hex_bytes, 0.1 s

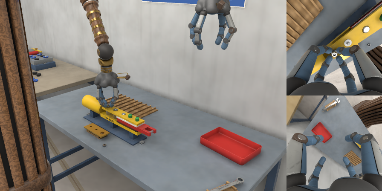R 252 210 1031, 0 100 0, -71 0 71, 102, tips 0 -61 179, 61 0 179, 0 61 179, -61 0 179. L -191 598 1337, 0 100 0, 76 0 -64, 27, tips 0 24 179, 23 0 178, 0 -23 179, -23 0 179. Base. Camera 735, 0 38 92, 100 0 0

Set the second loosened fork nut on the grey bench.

7FE7FB8028008008007A78008008008008008008008008008008008007F97FE8057FB81A7D4E178007CF8047E88008008018258008207FF805800800800
